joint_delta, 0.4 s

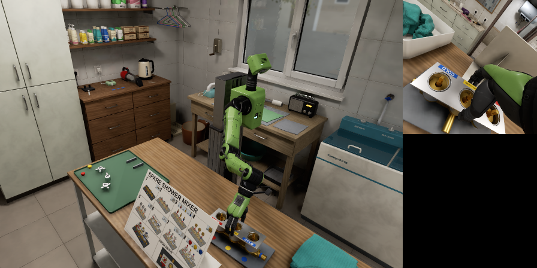R joints 48 47 54 -87 52, 524 -666 926, 0 -1 -100, 9 -100 1, 74, tips 15 2 125, 24 91 126, 7 91 125, -10 43 56. Torso joints 637. Base. Camera 968 -1337 1775, -63 62 -47, 69 72 3

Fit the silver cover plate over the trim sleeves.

R493498495510506485t502532497i499483500m500484498r500500500 B500500500
